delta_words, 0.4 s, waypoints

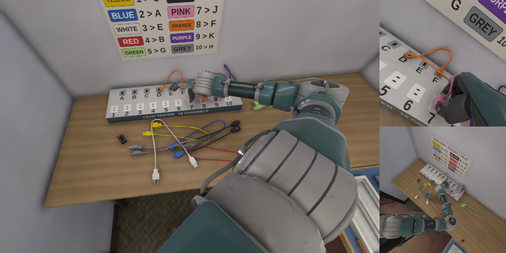R 3 612 546, -10 99 3, -13 -4 99, 3, tips 15 39 123, 15 70 126, 7 44 71, -10 41 63, -22 39 57. Base. Head -45 57. Camera 693, 0 84 54, 100 0 0

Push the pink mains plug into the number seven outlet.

R up 7 away 8 tipnear 2 tipright 1 close 3t501504499i502486498m500500501r500500500l500500500 B500500500
